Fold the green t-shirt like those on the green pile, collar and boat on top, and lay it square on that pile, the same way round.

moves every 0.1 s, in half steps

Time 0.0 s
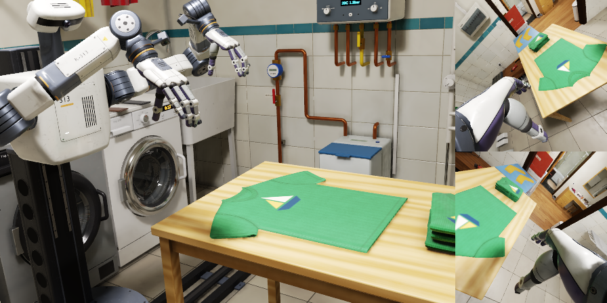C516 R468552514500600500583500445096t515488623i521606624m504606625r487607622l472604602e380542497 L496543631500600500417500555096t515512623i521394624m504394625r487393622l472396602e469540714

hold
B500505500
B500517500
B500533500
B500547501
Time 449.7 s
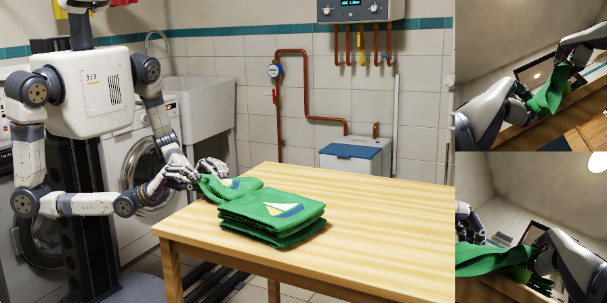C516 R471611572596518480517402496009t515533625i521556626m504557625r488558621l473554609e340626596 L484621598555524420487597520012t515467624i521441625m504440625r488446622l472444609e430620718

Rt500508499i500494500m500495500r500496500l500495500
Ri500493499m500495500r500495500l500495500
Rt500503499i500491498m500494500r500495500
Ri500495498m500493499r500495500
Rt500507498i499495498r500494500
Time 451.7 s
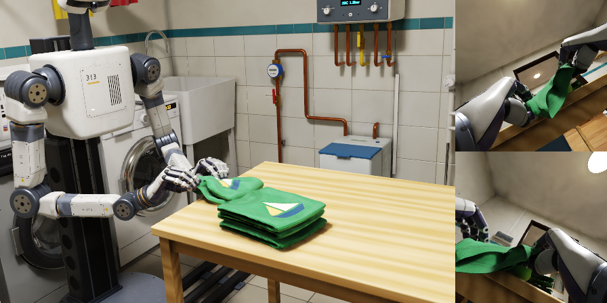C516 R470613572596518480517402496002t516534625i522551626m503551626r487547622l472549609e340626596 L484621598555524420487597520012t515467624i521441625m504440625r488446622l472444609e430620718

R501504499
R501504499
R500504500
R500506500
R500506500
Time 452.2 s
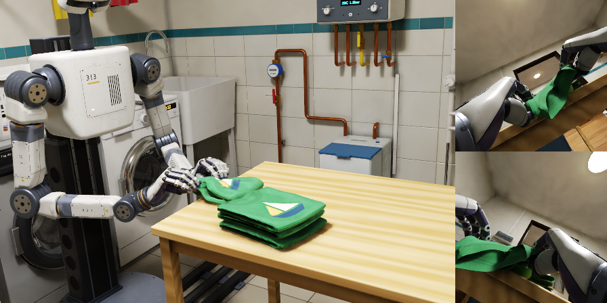C516 R470614572596518480517402496002t516534625i522551626m503551626r487547622l472549609e340626596 L484621598555524420487597520012t515467624i521441625m504440625r488446622l472444609e430620718

R500504500
R500504500
R500506500
R500506500
R500506500
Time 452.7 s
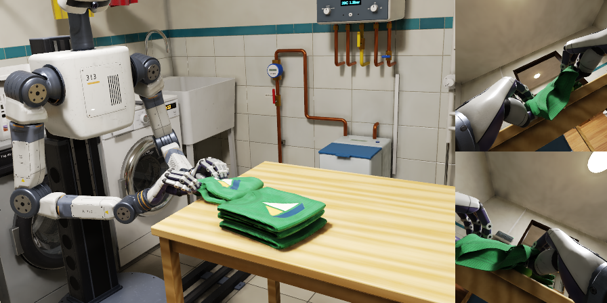C516 R470615572596518480517402496002t516534625i522551626m503551626r487547622l472549609e340626596 L484621598555524420487597520012t515467624i521441625m504440625r488446622l472444609e430620718

hold
R503504500
R503504500
R500506500
hold
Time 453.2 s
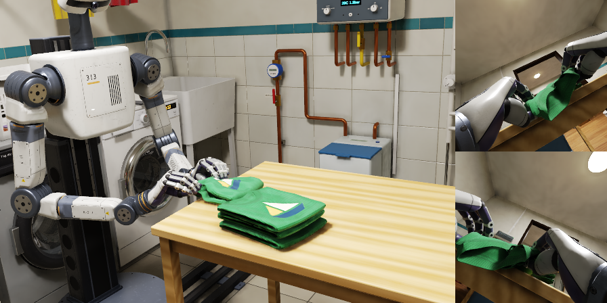C516 R470617572596518480517402496002t516534625i522551626m503551626r487547622l472549609e340626596 L484621598555524420487597520012t515467624i521441625m504440625r488446622l472444609e430620718

R500504500
hold
hold
hold
Ri496477489
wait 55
L500496500t500496500i500502500m500501500
L501492499t501485496i500508498m500504498
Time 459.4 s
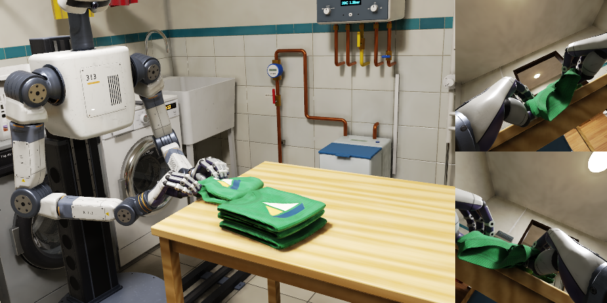C516 R471617572596518480517402496002t516534625i522551626m503551626r487547622l472549609e340626596 L484621598555524420487597520011t515467624i521441625m504441625r488446622l472444609e430620718

L501490499499502499500t503474490i499514495m500507497
L504490499496502498500t504468484i499518492m500510496r500501500l500501500
L504490499
L503492500t503470484i499519492l500501500
L500494500499500499500m501508496r500501500l500502500
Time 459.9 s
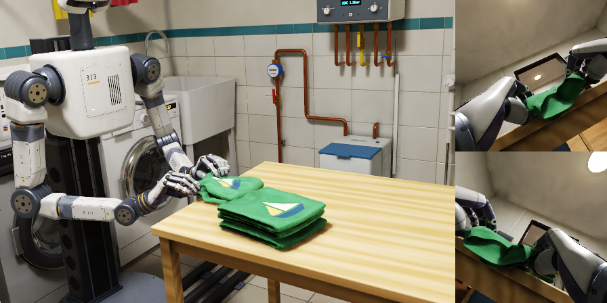C516 R471617572596518480517402496002t516534625i522551626m503551626r487547622l472549609e340626596 L485618597554522419487598518002t517460623i523443625m503444624r488447622l472445609e431620718

L500498500t503469484i497520492m501509496r500502500
hold
hold
Lt503469484i498521491m501510496r500501500l500501500
hold
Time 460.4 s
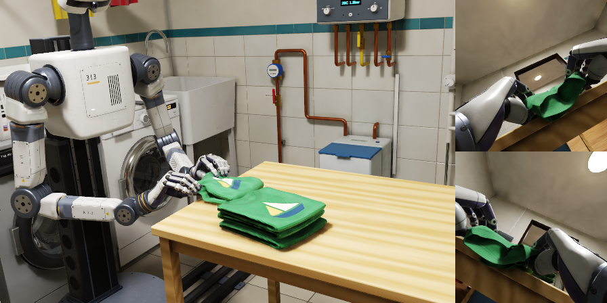C516 R471617572596518480517402496002t516534625i522551626m503551626r487547622l472549609e340626596 L485618597555521419488598517001t518460623i528444625m504444625r488449622l472447609e431620718

hold
Lt502469484i490517493r500501499l501501500
hold
Li490518492m500510495r500501500
Lt503469483i491520491r500501500l500501500
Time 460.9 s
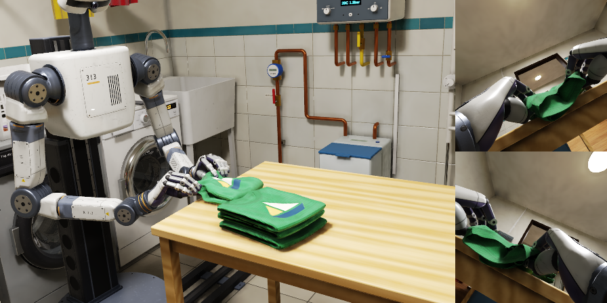C516 R471617572596518480517402496002t516534625i522551626m503551626r487547622l472549609e340626596 L485618597555521419488598517000t515458623i524443626m503445625r488450622l473448609e431620717

Lm501511495
Li495522490
hold
hold
hold
R500498500 L500498500
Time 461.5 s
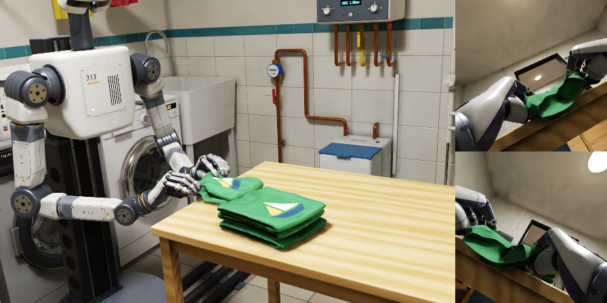C516 R471617572596518480517402496002t516534625i522551626m503551626r487547622l472549609e340626596 L485618597555521419488598517000t516457623i525443626m503445625r488451621l472449609e431620717

R500496500 L501494499t504470484
R501492499 L501490499
R501488499 L501486499
R501484499 L503484500500498500500
R501484499 L503482500l500501500e501500501
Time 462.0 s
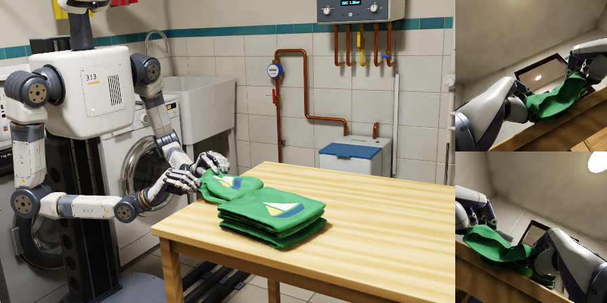C516 R471614572596518480517402496002t516534625i522551626m503551626r487547622l472549609e341626596 L486615597555521419488598517000t516457623i525443626m503445625r488451621l472449609e431620717

R501484499501500501500 L503482500e504500502
R501482499 L503482500e501500501
R501482499 L503482500
R501484499 L501482499
R501484499500500503500 L503482497
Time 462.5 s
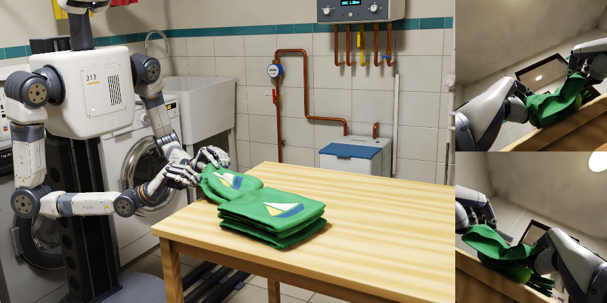C516 R471610571596518480518402496002t516534625i522551626m503551626r487547622l472549609e341626596 L486611597555521419488598517000t516457623i525443626m503445625r488451621l472450609e430620717

R501484499 L503482497
R501482499 L503482500
R501482499 L503482500
R501486499 L503482500
R501488499 L501486499
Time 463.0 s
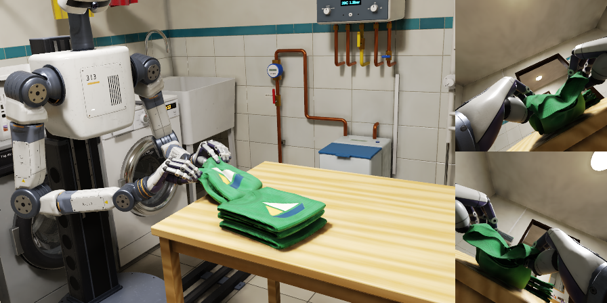C516 R472606571596520480519402496002t516534625i522551626m503551626r487547622l472549609e341626595 L487606597555521419488598517000t516457623i525443626m503445625r488451621l472450609e430621717

R501490499 L501490499
hold
R501498499501500501500 L500498500
hold
hold
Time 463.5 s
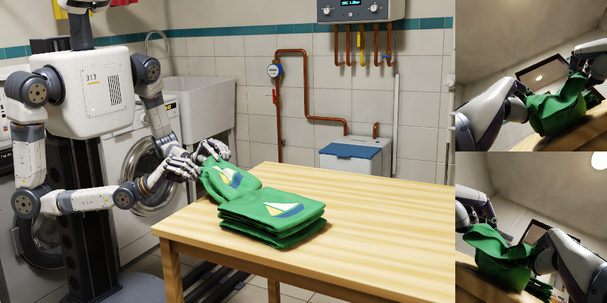C516 R472605571596520480520402495002t516534625i522551626m503551626r487547622l472549609e341626595 L487605597555521419488598517000t516457623i525443626m503445625r488451621l472450609e429621716

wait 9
R500496500499500501500 L501496499
R501492499500500503500 L504492499
R504488496500500503500 L506488497503498500500
R506486495501500504500 L506486497506498503500
R506482492500500506500 L507482496
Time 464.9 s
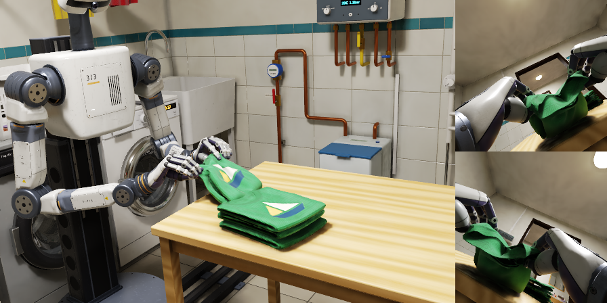C516 R473603570595522480522403495002t516534625i522551626m503551626r487547622l472549609e342626594 L488603596556523420487597519000t516457623i525443626m503445625r488451621l472450609e427622715

R506478492501500507500 L510478496504500504500
R507478493501500507500 L512478495507500505500
R507478493501502507500 L512476495507500505500
R507478493501502507500 L509478495506498503500
R509476492501500507500 L509478495506498503500
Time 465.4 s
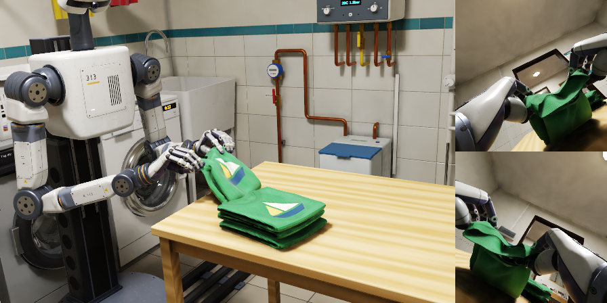C516 R474598568594528480528404494002t516534625i522551626m503551626r487547622l472549609e344627593 L491598595555529422484596523000t516457623i525443626m503445625r488451621l472450609e422624709

R509476492501500507500 L510478493506500503500
R509478492501500507500 L510476493506500503500
R507478493501502507500 L510478493504500504500
R507478493501502507500 L510478496504498504500
R507478493501502507500 L509478495506498503500
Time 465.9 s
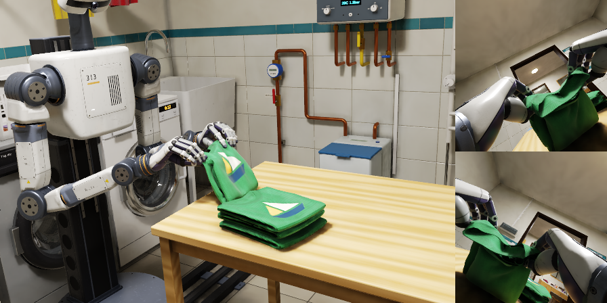C516 R476593566592534480534406493002t516534625i522551626m503551626r487547622l472549609e348627591 L493593593555534423480594528000t516457623i525443626m503445625r488451621l472450609e416626699

R510478493501500507500 L510478493507498505500
R510478493501500507500 L510478493507500505500
R509478492501500507500 L510478493506500503500
R509478492 L510478493506500503500
R510480493501500504500 L510478493504498504500e499500460
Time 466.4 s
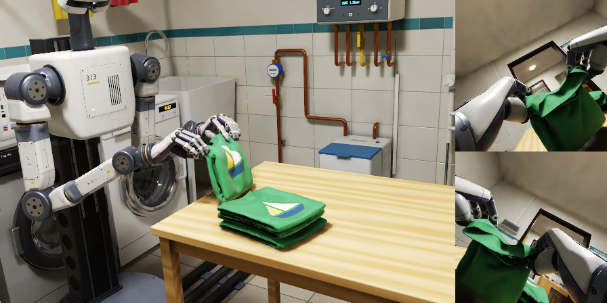C516 R479588565590540480539408492002t516534625i522551626m503551626r487547622l472549609e353627588 L496588592554540426477592533000t516457623i525443626m503445625r488451621l472450609e411627686

R512478492503502506500 L510478493504498504500r500501500
R510478493501502507500 L510480493504500504500
R510476493501502507500 L510478493506500503500e511498468
R509480492501500507500 L510478493506500503500e515498472
R509478492503500506500e524494478 L509478492506498503500e518498473
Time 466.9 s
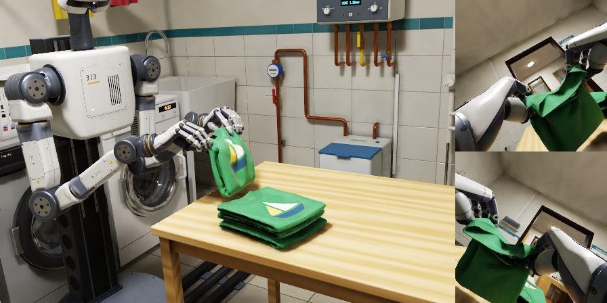C516 R481582563587545480544411490002t516534625i522551626m503551626r487547622l472549609e360626585 L498582590553545428474590536000t516457623i525443626m503445625r488452621l472450609e414626677

R510480493501500504500e524494478 L510478493
R510478493500502506500e525494480 L509478492506500503500
R509478495501502507500e525492477 L509476495504500504500e522498474
R507476496e524492473 L507476496504500504500e525498480
R506476497501500504500e520490471 L506478497506498503500e526498484
